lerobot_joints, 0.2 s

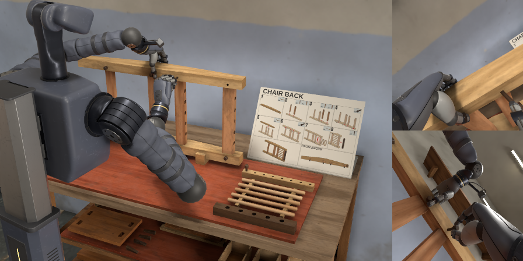R joints 30 21 -55 109 -88 -43 79, 582 -14 361, 100 4 5, -6 34 94, 2, tips 15 36 124, 16 60 125, 7 45 63, -10 42 56, -22 42 51. L joints 91 29 -76 98 44 -87 74, 642 91 371, 25 -3 -97, -96 -16 -24, 69, tips 15 -4 125, 21 -87 125, 4 -87 125, -13 -88 122, -27 -90 109. Torso joints 686. Base. Camera -824 -1064 1000, 75 50 -43, 55 -83 -1
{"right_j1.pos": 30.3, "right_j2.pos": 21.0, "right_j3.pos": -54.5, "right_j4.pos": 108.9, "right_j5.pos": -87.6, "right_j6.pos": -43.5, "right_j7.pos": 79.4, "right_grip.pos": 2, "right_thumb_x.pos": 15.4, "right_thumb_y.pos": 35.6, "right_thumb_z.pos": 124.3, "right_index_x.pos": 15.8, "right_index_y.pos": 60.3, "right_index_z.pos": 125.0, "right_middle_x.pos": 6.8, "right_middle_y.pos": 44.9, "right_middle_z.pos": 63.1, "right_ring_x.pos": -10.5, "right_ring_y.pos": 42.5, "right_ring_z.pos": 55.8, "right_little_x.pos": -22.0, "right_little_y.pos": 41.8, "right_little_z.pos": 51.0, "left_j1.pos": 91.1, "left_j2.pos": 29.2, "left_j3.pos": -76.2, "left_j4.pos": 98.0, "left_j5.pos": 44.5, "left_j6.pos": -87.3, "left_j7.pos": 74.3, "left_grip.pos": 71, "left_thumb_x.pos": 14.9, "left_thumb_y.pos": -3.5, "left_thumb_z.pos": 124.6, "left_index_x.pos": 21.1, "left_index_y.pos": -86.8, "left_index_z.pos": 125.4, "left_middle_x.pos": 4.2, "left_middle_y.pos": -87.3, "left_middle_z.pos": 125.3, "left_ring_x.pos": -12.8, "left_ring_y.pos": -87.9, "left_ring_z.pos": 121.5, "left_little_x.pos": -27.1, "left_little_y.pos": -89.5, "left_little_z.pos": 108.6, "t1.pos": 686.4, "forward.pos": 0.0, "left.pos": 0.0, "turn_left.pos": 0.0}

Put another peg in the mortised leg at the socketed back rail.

{"right_j1.pos": 30.8, "right_j2.pos": 20.8, "right_j3.pos": -54.5, "right_j4.pos": 107.8, "right_j5.pos": -88.0, "right_j6.pos": -43.3, "right_j7.pos": 80.3, "right_grip.pos": 0, "right_thumb_x.pos": 18.4, "right_thumb_y.pos": 50.6, "right_thumb_z.pos": 118.3, "right_index_x.pos": 17.8, "right_index_y.pos": 46.3, "right_index_z.pos": 119.9, "right_middle_x.pos": 6.8, "right_middle_y.pos": 44.5, "right_middle_z.pos": 63.3, "right_ring_x.pos": -10.7, "right_ring_y.pos": 42.8, "right_ring_z.pos": 55.5, "right_little_x.pos": -21.6, "right_little_y.pos": 41.7, "right_little_z.pos": 51.0, "left_j1.pos": 91.0, "left_j2.pos": 29.3, "left_j3.pos": -76.3, "left_j4.pos": 98.2, "left_j5.pos": 44.0, "left_j6.pos": -87.2, "left_j7.pos": 74.7, "left_grip.pos": 56, "left_thumb_x.pos": 16.2, "left_thumb_y.pos": -51.0, "left_thumb_z.pos": 114.6, "left_index_x.pos": 21.3, "left_index_y.pos": -63.0, "left_index_z.pos": 123.3, "left_middle_x.pos": 4.0, "left_middle_y.pos": -75.0, "left_middle_z.pos": 123.0, "left_ring_x.pos": -12.6, "left_ring_y.pos": -81.5, "left_ring_z.pos": 121.4, "left_little_x.pos": -26.7, "left_little_y.pos": -84.8, "left_little_z.pos": 109.8, "t1.pos": 686.4, "forward.pos": 0.0, "left.pos": 0.0, "turn_left.pos": 0.0}
